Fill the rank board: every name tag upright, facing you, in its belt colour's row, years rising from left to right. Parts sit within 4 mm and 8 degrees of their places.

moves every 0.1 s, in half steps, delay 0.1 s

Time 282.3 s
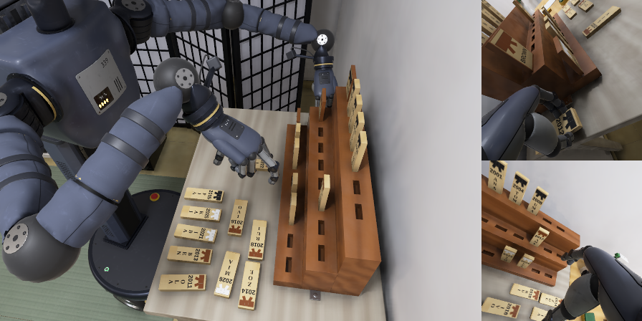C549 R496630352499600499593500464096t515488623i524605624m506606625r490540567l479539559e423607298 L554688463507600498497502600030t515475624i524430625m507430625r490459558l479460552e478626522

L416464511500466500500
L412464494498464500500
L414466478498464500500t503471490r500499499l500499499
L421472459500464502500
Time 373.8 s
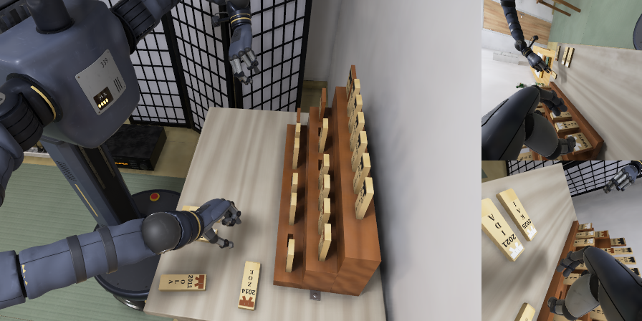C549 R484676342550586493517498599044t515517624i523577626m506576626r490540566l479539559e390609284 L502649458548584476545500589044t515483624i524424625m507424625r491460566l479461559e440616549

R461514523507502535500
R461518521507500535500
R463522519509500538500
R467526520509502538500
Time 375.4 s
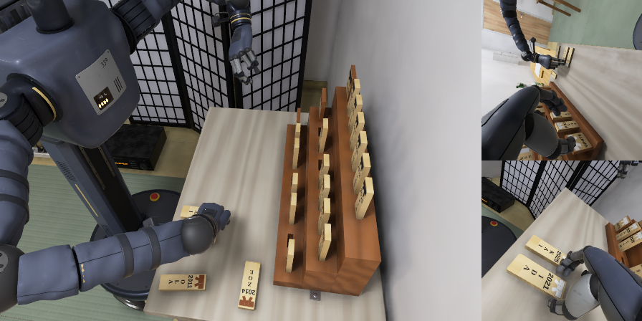C549 R471694351495600503519498598040t515519624i523574626m506573626r490540566l479539559e406614289 L502649458548584476545500589044t515483624i524424625m507424625r491460566l479461559e440616549

R496514499t500508499i500496499m500496499r500500499
Rt500499500i500497499m500499499r500500501
Rt501508498i500495499m500495498r500500499
Rt502520495i499488498m500488497r500500497l500500498
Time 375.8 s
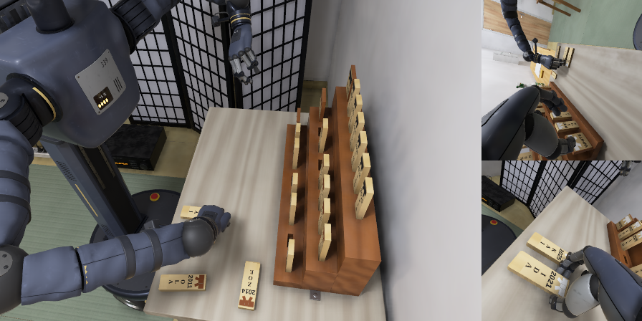C549 R471695351495600503519498598033t515522624i524570625m506570625r490540566l479539559e406614289 L502649458548584476545500589044t515483624i524424625m507424625r491460566l479461559e440616549

Rt503531490i498483496m499484495
R496502499500500498500r500500497l501500497
R496496499499500494500t503531490r500500497
R498486502498500488500m500486495l501501497
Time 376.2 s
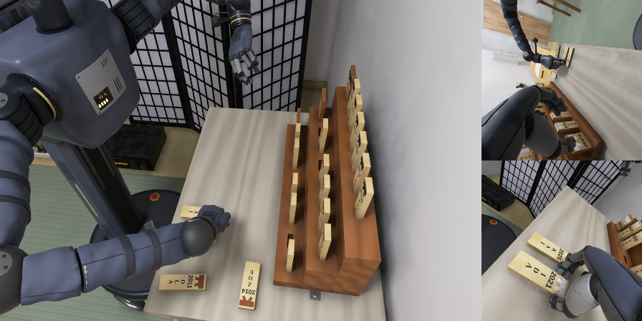C549 R471694351498600502519498598030t515523624i523568625m506568625r490540561l479539556e406614289 L502649458548584476545500589044t515483624i524424625m507424625r491460566l479461559e440616549

R505470509495500475500r500500497e498474498
R510458515494500467500e498468498
R521454523493500465500r500501497l500500498
R530456530493498463500
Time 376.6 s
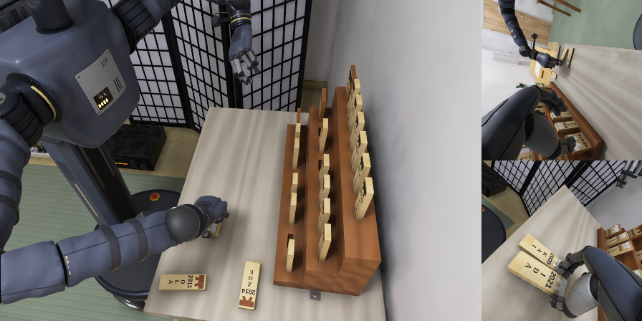C549 R474686354519598498519498598030t515523624i523568625m506568625r490540559l479540554e402608287 L502649458548584476545500589044t515483624i524424625m507424625r491460566l479461559e440616549

R536458535493498463500
R538462535493500463500r500501498l500501498
R539464538493500463500
R541468540495498463500e542506516
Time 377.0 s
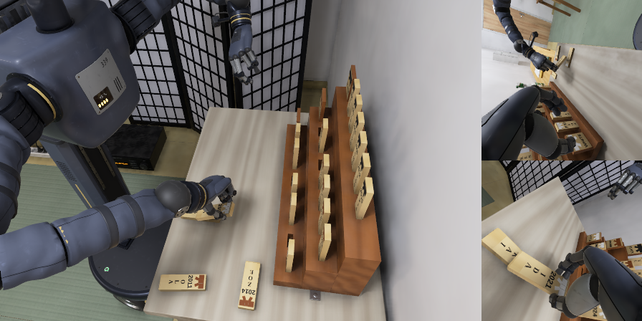C549 R484677362546588493517499598030t515523624i523568625m506568625r490541557l479541551e406601289 L502649458548584476545500589044t515483624i524424625m507424625r491460566l479461559e440616549

R543472542495496463500r499502499l500501499e535554511
R545474538493498463500e533580513 Le506498497
R547476537493500461500e534592519
R547478537493500461500e535598527
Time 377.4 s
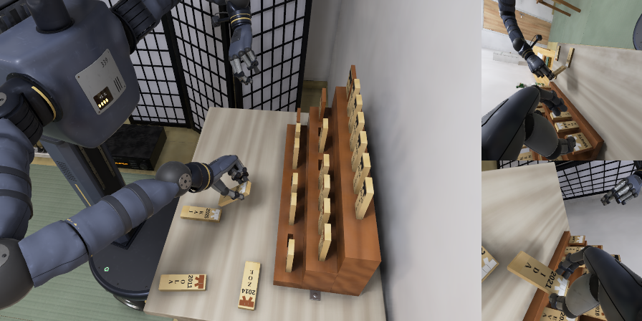C549 R497669373572569491515498599030t515523624i523568625m506568625r490543556l478542551e409616290 L502649458548584476545500589044t515483624i524424625m507424625r491460566l479461559e440616549

R549480539493500461500e536602535
R551484537493500461500e536604545
R554488536493500461500e533604553
R554492536493500461500e532602563
